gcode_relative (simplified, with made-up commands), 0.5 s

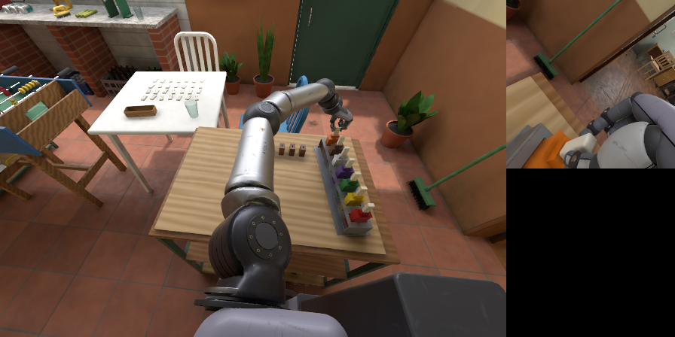R -227 -686 927, -6 -1 -100, -100 -5 6, 8, tips 14 25 105, 13 53 105, 5 38 52, -9 36 47. Base. Head -85 52. Camera 55 -78 1420, 5 -61 -79, -100 -9 0

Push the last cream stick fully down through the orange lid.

G91 G1 X6.8 Y13.3 Z51.5 A0.0 B0.0 C0.0 S16.0
M100 (thumb) -1.3 -6.3 0.3
M100 (index) -0.2 6.0 0.3
M100 (middle) 0.0 -2.0 6.1
M100 (ring) 0.5 -1.9 6.1
